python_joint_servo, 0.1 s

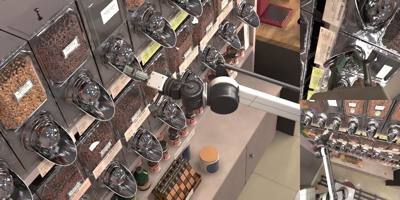R joints -28 3 63 -92 27 -30, 712 242 1809, 100 3 2, -3 53 85, 29. Torso joints 395. Base. Camera -88 1007 2857, 47 -49 -74, -82 -56 -14
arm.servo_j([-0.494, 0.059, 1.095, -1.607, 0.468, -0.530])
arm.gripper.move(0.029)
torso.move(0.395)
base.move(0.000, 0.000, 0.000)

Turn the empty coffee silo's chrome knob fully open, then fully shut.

arm.servo_j([-0.499, 0.067, 1.083, -1.583, 0.487, -0.550])
arm.gripper.move(0.030)
